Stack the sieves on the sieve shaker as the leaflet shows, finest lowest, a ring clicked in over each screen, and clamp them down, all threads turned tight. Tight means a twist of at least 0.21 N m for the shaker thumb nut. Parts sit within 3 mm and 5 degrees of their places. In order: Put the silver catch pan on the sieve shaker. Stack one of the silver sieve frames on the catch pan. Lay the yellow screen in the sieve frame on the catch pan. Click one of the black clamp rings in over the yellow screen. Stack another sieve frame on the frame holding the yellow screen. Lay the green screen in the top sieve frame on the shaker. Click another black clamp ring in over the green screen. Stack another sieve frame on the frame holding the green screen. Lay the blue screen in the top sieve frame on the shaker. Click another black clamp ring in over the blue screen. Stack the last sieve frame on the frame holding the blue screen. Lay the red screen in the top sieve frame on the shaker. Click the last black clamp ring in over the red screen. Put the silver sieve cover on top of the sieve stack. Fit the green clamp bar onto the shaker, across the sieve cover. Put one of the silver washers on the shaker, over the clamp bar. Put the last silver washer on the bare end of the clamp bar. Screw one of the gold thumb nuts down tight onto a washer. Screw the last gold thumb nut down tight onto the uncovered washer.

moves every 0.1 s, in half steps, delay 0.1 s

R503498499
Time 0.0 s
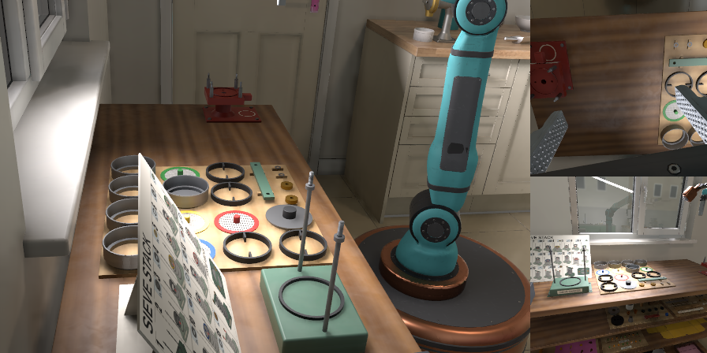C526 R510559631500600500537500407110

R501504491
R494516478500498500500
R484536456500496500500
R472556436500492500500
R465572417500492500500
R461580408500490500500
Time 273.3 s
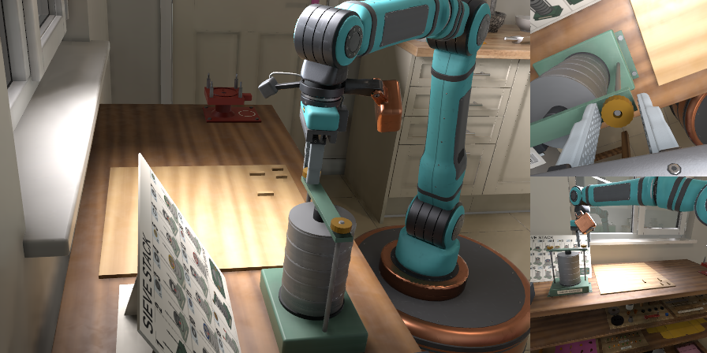C526 R527602460500600500488500599038

hold
hold
hold
R501496503500500500482
hold
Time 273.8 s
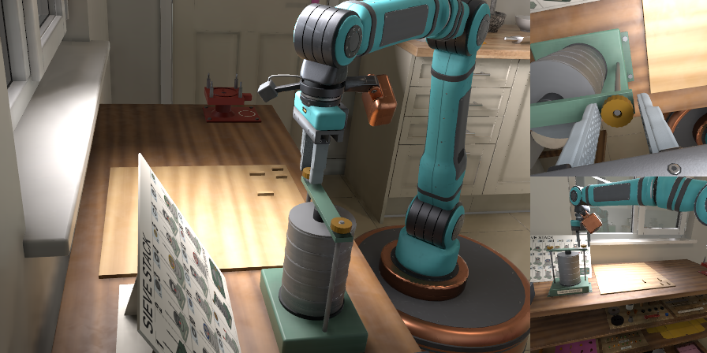C526 R527602460500600500475500597037

hold
hold
R500496504500526500500
R500496504500570500500
R500496504500612500500
R500496504500636500500
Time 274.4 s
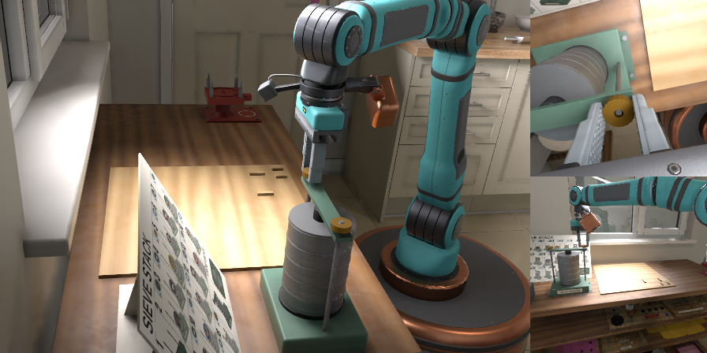C526 R527602460500600500487500599029

R500496504500642500500
R500496504500644500500
R500496504500644500500
R500496504500646500500
R500496504502646501500
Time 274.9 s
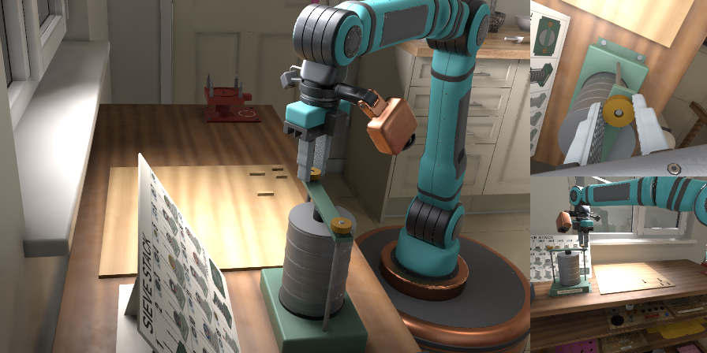C526 R527602460500600500576500564029

R500496504502646501500
R500496504502644501500
R500496504499644502500
R498496503499644502500
R498496503501646503500
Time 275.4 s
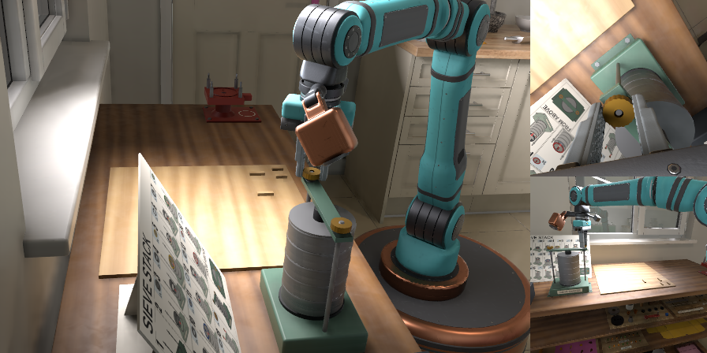C526 R527602460501600500594499466029

R498496503502646501500
R498496503502644501500
R498496503501644503500
R497496505501644503500
R497496505501646503500
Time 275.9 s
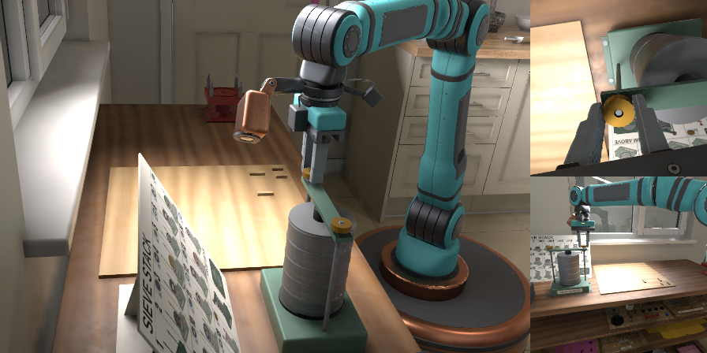C526 R527602460501600500518499402029

R497496505502646501500
R497496505502644501500
R497496505502644501500
R497496505502644501500
R499496506503646499500
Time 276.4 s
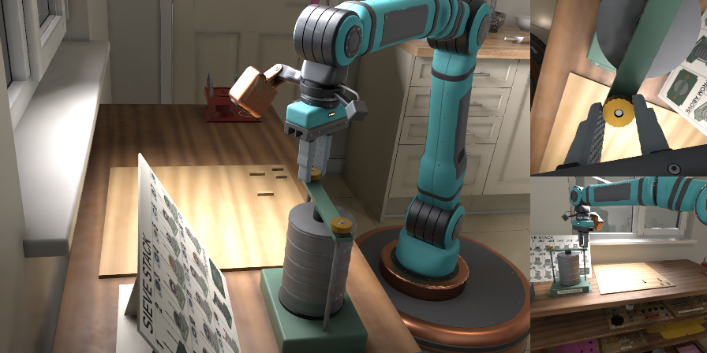C526 R527603460500600499424499435029

R499496506503646499500
R499496506503646499500
R499494506503620499500
R499494506501574498500
R499494506500532500500
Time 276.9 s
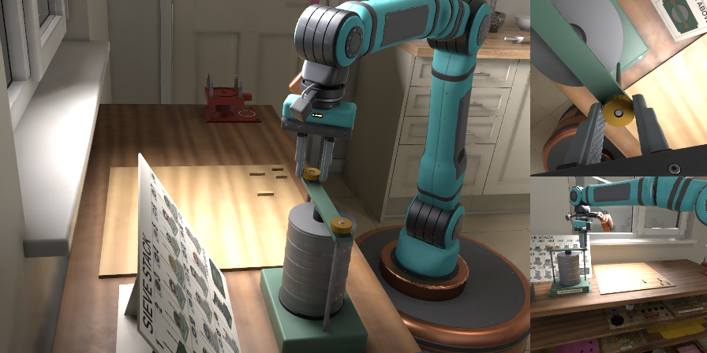C526 R527603460500600500405500532029

hold
hold
hold
R499494506500500500510
R499494506500500500509
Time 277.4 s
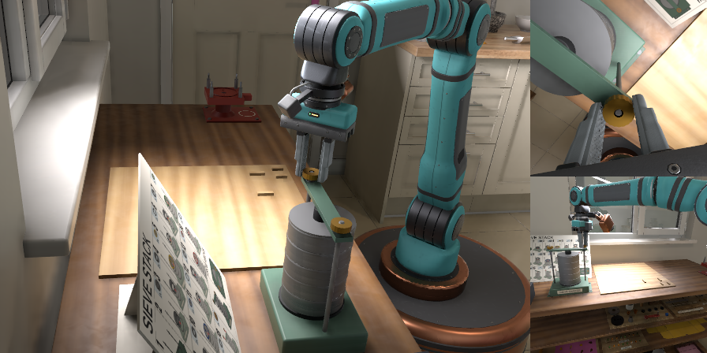C526 R527603460500600499410500544029

hold
R502498501
R502498501502494501500
R502498501500454500500
R501498503500410500500
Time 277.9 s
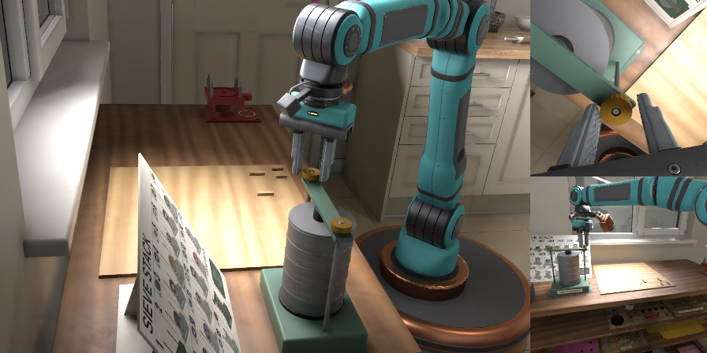C526 R527602460500600500410500543038

R501498503500374500500
R501496503500360500500
R502496504500356500500
R502496504500356500500
R502498504499358502500
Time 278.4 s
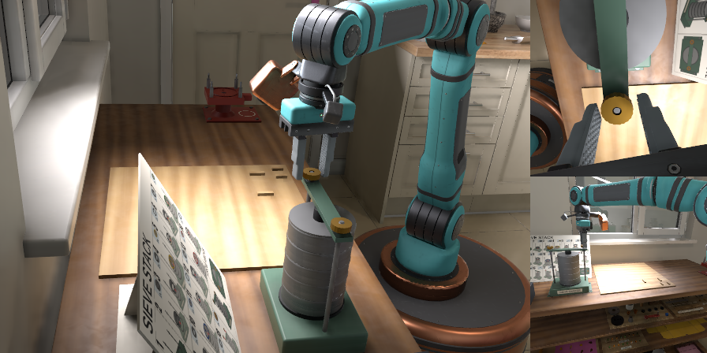C526 R527602460500600500411501455038

R501498503497358501500
R501498503497358501500
R501496503498356499500
R501496503500356500500
R501496503500356500500
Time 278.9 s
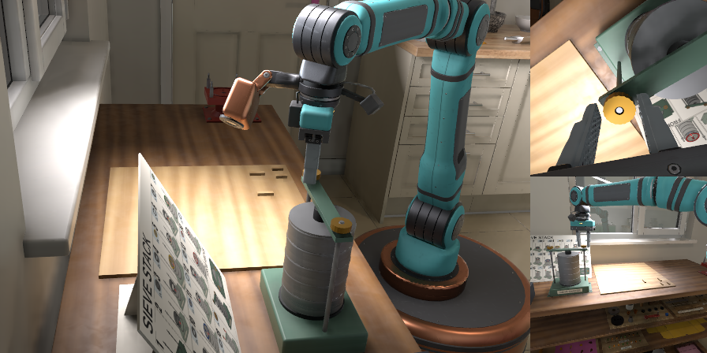C526 R527602460500600500494500400038

R501498503498358499500
R501498503498358499500
R501496503498358499500
R501496503498356499500
R502496504498356499500
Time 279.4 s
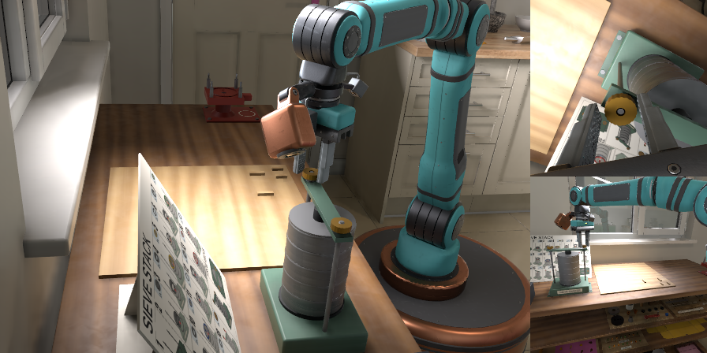C526 R527602460500600501583500445038

R501498503498356499500
R501498503498358499500
R501496503500358500500
R501496503500358500500
R501496503500358500500
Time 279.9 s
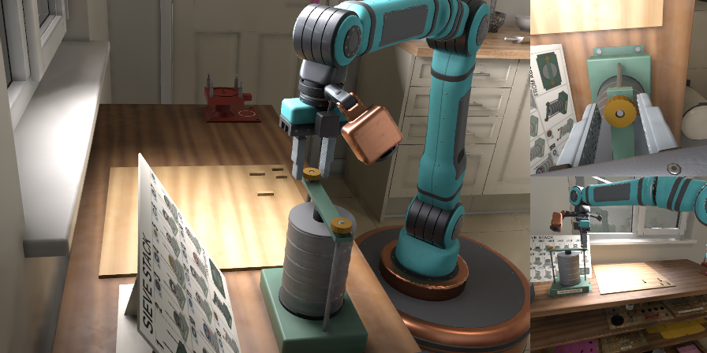C526 R527602460500600500590500544038

R501498503500358500500
R501498503501356498500
R502498501501356498500
R502496501501364498500
R502498501500404500500
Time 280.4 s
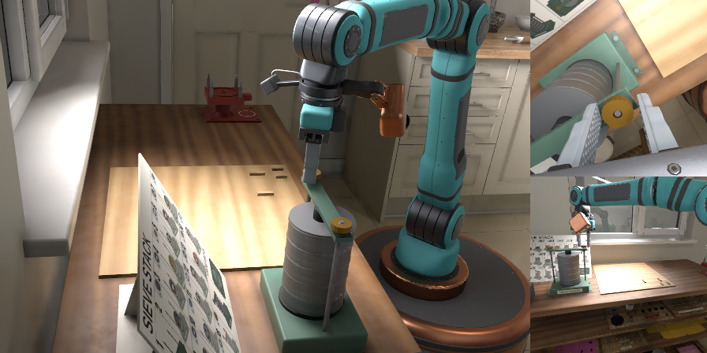C526 R527602460500600500507500600038

R502498504
R502498504500484500500
R501498503
hold
R501498503500500500482
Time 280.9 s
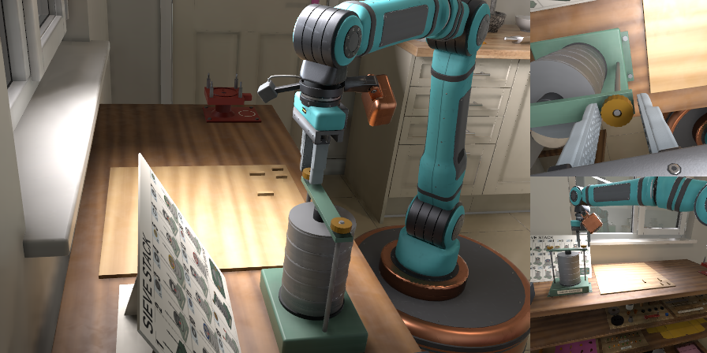C526 R527602460500600500474500597038

hold
hold
hold
R501496505502508501500
R501496505502548501500
R501496505502592501500
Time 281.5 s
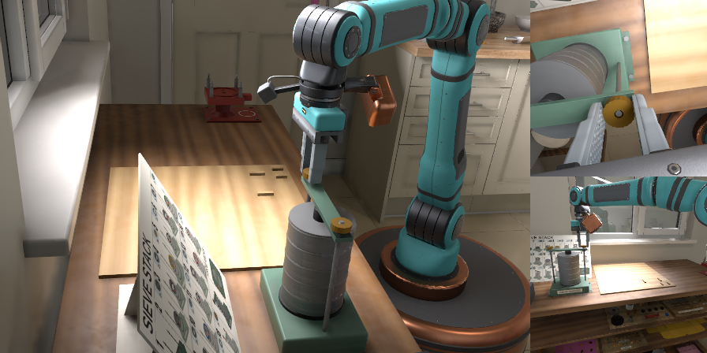C526 R527603460500600500475500597029

R501496505500628500500
R501496505500640500500
R501496505500644500500
R501496505500644500500
R501496503500646500500
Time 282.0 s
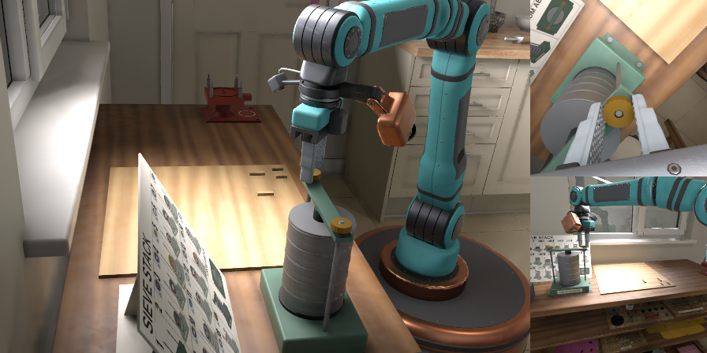C526 R527603460500600500553500585029

R501496503500646500500
R501496503500644500500
R501496503500644500500
R499496502500644500500
R499496502500646500500
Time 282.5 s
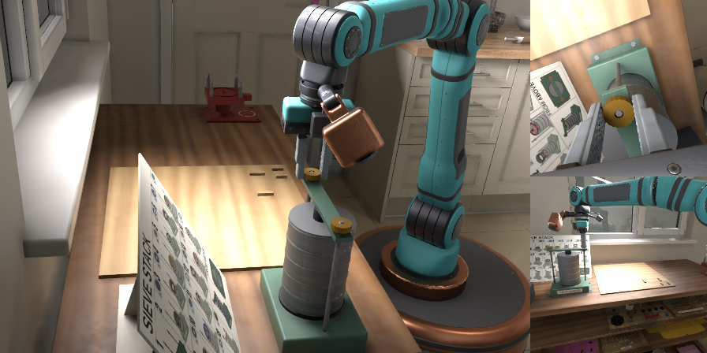C526 R527603460501600500600499497029

R498496503499644502500
R498496503501644503500
R498496503501644503500
R498496503501646503500
R498496503501646503500
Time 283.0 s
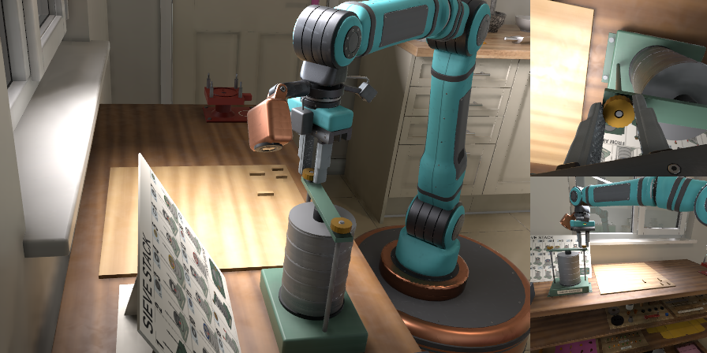C526 R527603460501600500548499412029

R497496505502644501500
R497496505502644501500
R497496505502644501500
R497496505503646502500
R497496505504646500500
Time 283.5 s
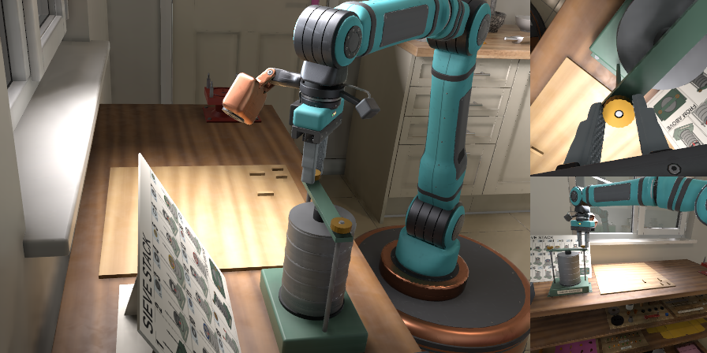C526 R527603460501600499448499415029

R496496507503644499500
R498496508503644499500
R498496508502644501500
R498496508503638499500
R499496506503598499500
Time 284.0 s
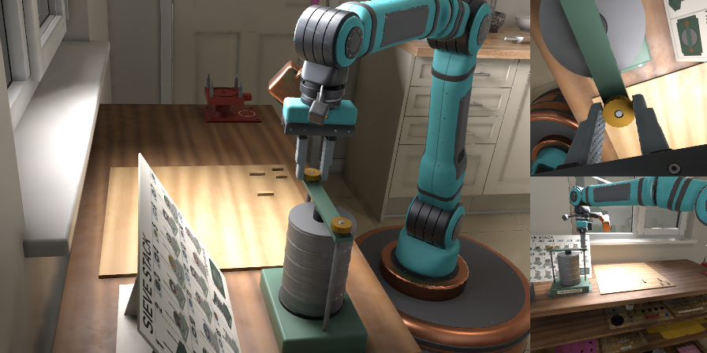C526 R527603460500600499400500502029

R499494506503554499500
hold
hold
hold
R500494507500500500500
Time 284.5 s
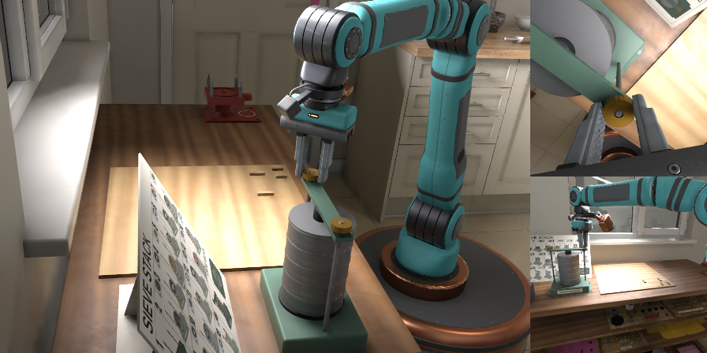C526 R527603460500600500410500544029

R500494507500500500510
R500494507500500500509
R500496504
hold
R502498501500476500500
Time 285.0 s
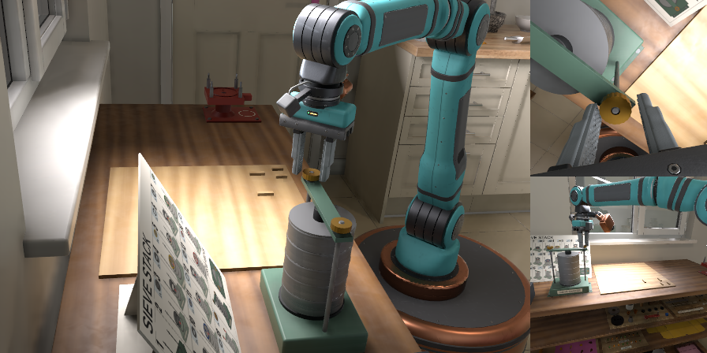C526 R526602461500600500410500545038

R501498503500432500500
R502496504500388500500
R501498503500364500500
R501496503499358502500
R501496503497356501500
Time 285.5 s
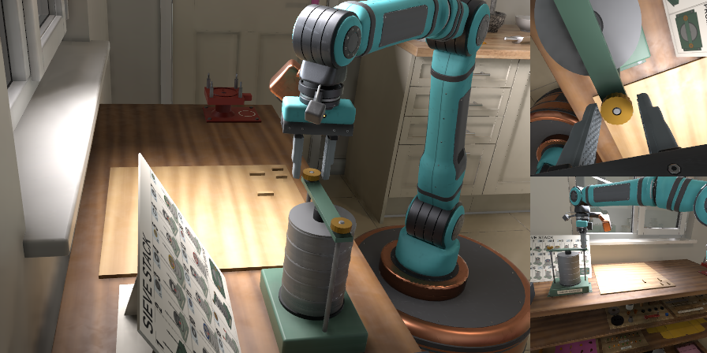C526 R527603460500600500401500485038

R501496503497356501500
R502498504500356500500
R501498503500358500500
R502498504500358500500
R501496503497358501500
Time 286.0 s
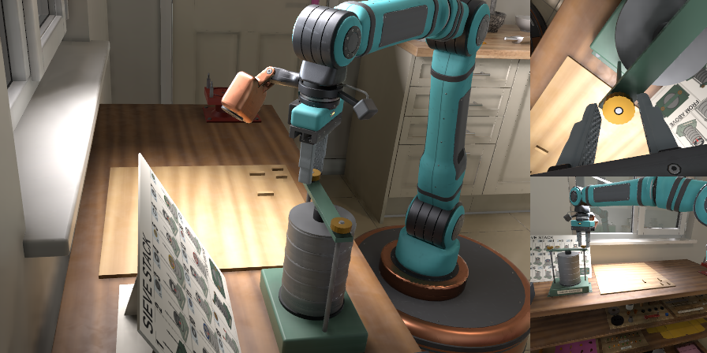C526 R527603460501600500464501407038

R501496503497358501500
R501496503497356501500
R501498503500356500500
R501498503500356500500
R501496503500358500500
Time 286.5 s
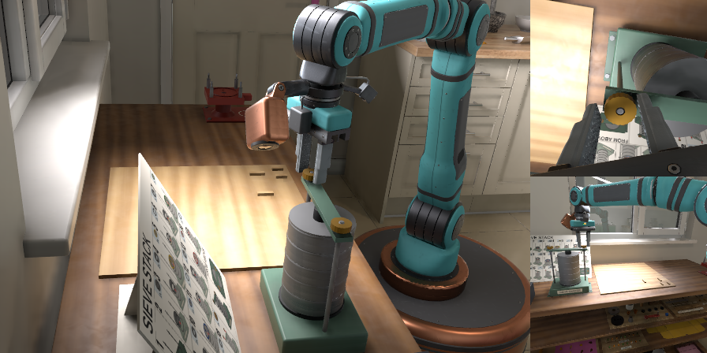C526 R527603460500600500562500422038

R501496503498358499500
R502496504498358499500
R502498504499358497500
R501498503500356500500
R501498503500356500500
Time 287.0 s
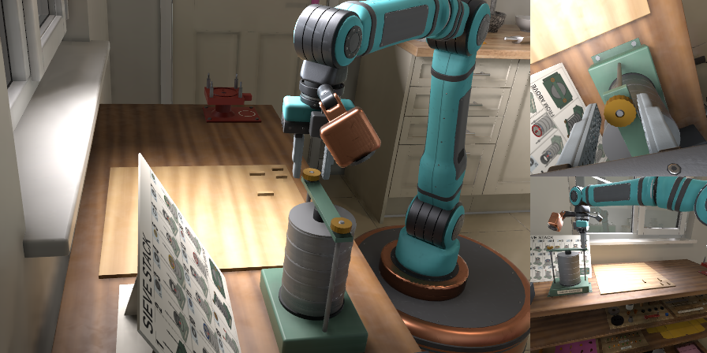C526 R527603460500600500599500514038

R501496503500356500500
R501496503501358498500
R501496503501358498500
R502498501501358498500
R502498501500358500500
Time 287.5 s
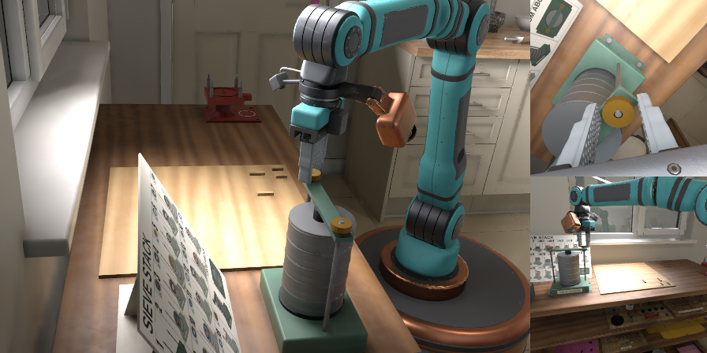C526 R527603460500600500537500593038

R501498503500382500500
R501498503500426500500
R501498503
hold
hold
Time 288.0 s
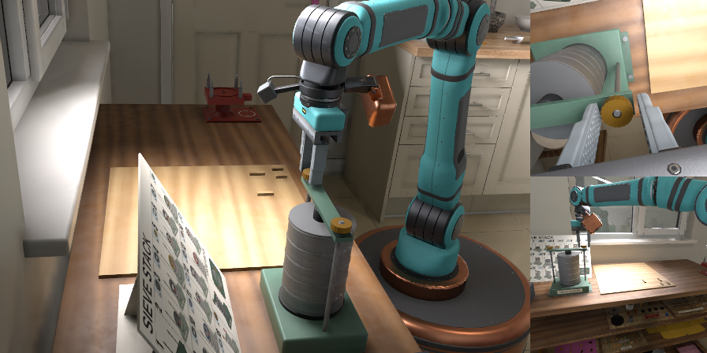C526 R527603460500600500474500597038

R501498503500500500482
hold
hold
hold
R501498505500508500500
R501498505500548500500
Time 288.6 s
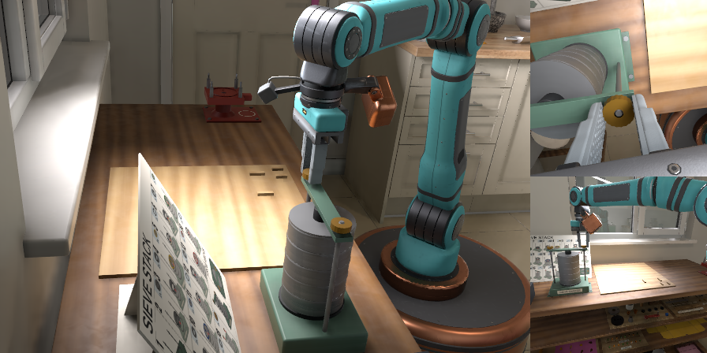C526 R527603460500600500474500597028

R501498505500592500500
R501498505500628500500
R500498504500640500500
R500498504500644500500
R500498504500644500500
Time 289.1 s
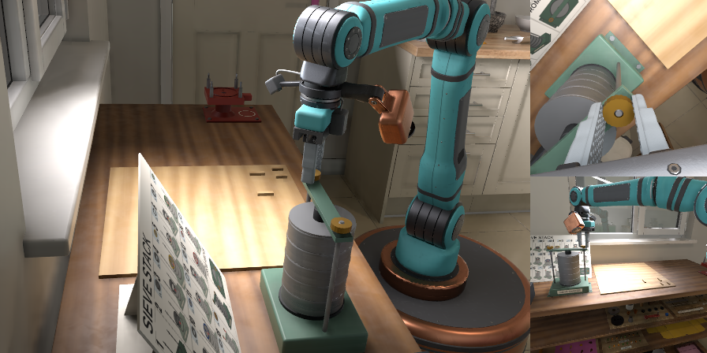C526 R527603460500600500544500590028

R500496504500646500500
R500496504500646500500
R500496504500644500500
R500496504500644500500
R500496504502644501500
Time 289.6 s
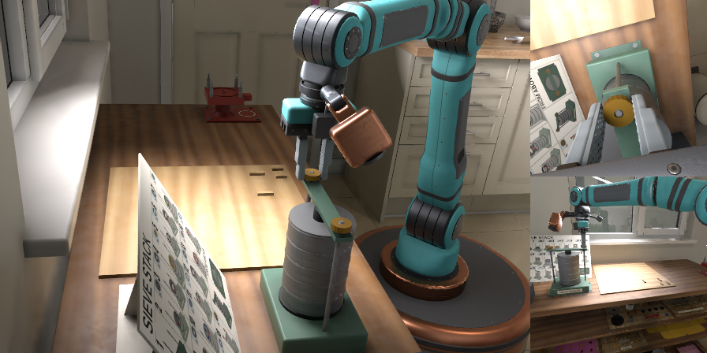C526 R527603460500600500600500507028

R498496503502646501500
R498496503500646500500
R498496503500646500500
R498496503501644503500
R498496503502644501500
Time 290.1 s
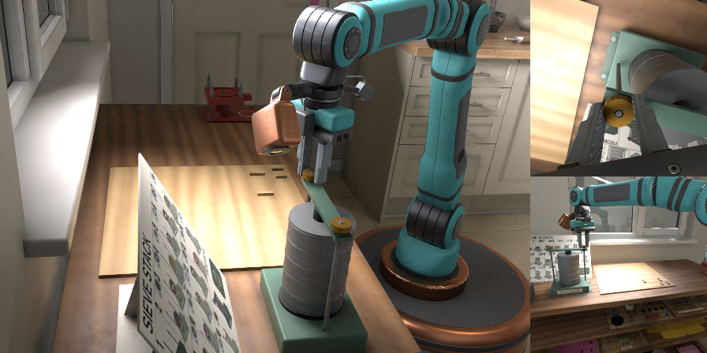C526 R527603460501600500556499417028

R498496503501644503500
R497496505502646501500
R497496505502646501500
R497496505502644501500
R497496505502644501500
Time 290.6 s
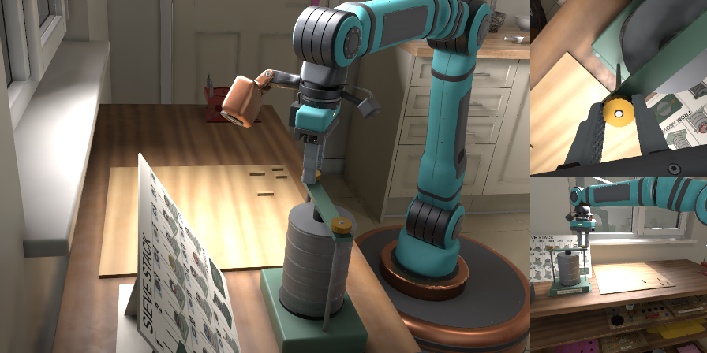C526 R527603460501600499457499410028

R497496505502644501500
R497496505503646499500
R499496506503646499500
R499496506503646499500
R499496506503636499500
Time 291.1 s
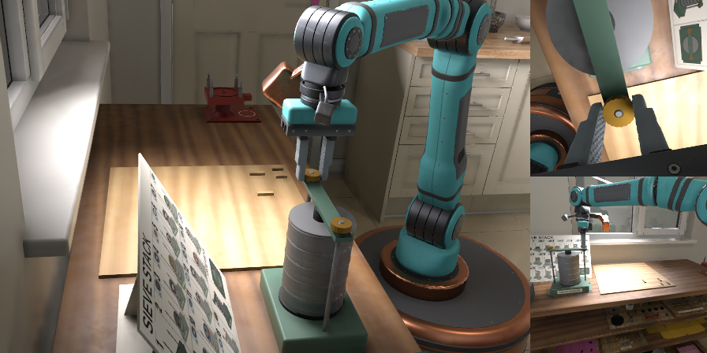C526 R527603460500600499400500492028

R499496506503598499500
hold
R499496506501518498500
hold
hold
